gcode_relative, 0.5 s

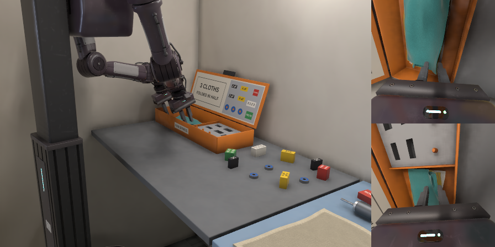R 505 53 856, 34 -6 -94, -93 16 -34, 22. L 533 222 855, 34 -6 -94, -92 16 -35, 22. Base. Camera -460 -1049 1278, 63 73 -29, 76 -65 1

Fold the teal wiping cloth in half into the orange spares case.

T1 G91 G1 X-14.4 Y2.0 Z27.4 A0.0 B0.5 C0.0 S21.8
T2 G91 G1 X-15.3 Y2.4 Z27.2 A0.5 B0.5 C0.0 S22.2
